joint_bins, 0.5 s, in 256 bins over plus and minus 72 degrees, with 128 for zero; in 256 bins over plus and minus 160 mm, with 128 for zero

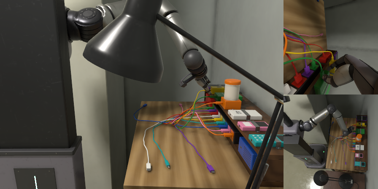R joints 129 51 -75 106 -57 71 -10, 151 -625 129, 2 -60 -80, 100 3 1, 8, tips 14 25 104, 13 55 106, 6 38 54, -8 36 47. Torso joints 829. Base. Camera -808 -349 392, 96 1 -28, 0 -100 -1

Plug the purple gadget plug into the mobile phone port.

131 135 112 152 152 130 136 33 128 128 128 128 126 128 128 127 131 128 127 131 128 128 128 128
